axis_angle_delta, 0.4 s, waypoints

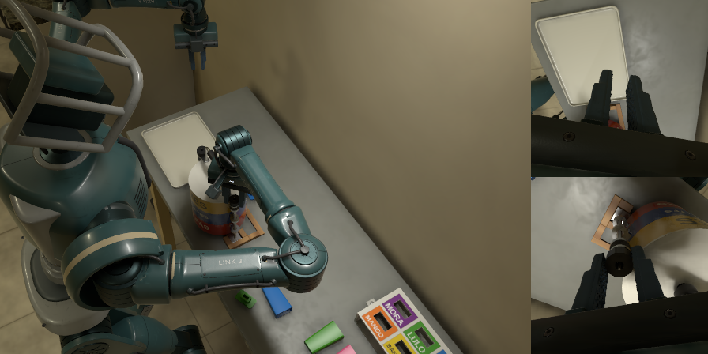R 345 -35 185, 0 0 -100, -74 67 0, 26. L 420 380 247, 0 0 -100, 95 -31 0, 16. Base. Camera 63 -684 1214, 29 53 -80, 90 -44 4

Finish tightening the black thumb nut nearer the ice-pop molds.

right rotation: 0.00 0.00 -1.00 4.9; gripper: 1.5
left position: 0.0 0.0 0.0
